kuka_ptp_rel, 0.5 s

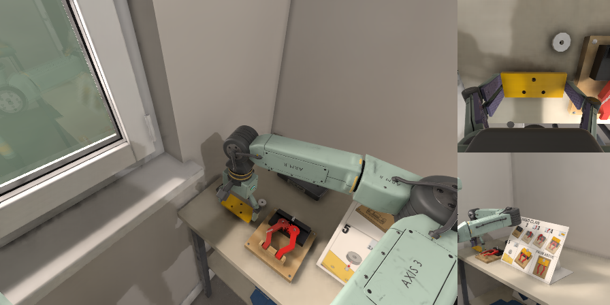R joints 32 97 -90 120 -84 86 -80, 597 196 26, 0 0 -100, -21 -98 0, 107. Torso joints 610. Base. Camera 232 40 570, 68 36 -64, 47 -89 0

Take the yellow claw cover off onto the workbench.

PTP_REL {A1 -0.12, A2 -1.20, A3 -1.83, A4 -0.19, A5 -1.55, A6 -1.19, A7 0.38}
GRIP(120.0)
